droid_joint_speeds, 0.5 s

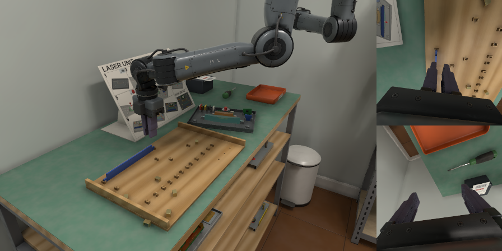R joints -9 -6 41 109 -55 -66 15, 397 -401 203, 48 -1 -88, 1 100 0, 94. L joints -3 2 35 84 -25 -83 80, 352 449 89, 0 -1 -100, -100 0 0, 15. Torso joints 728. Base. Camera -256 975 499, 58 -69 -44, -76 -64 0

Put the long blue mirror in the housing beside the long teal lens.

[0.00, 0.00, 0.00, 0.00, 0.00, 0.00, 0.00, 0.00, 0.11, 0.12, 0.06, -0.31, 0.13, 0.15, 0.01, 0.84, 0.000, 0.000, 0.000, 0.000]
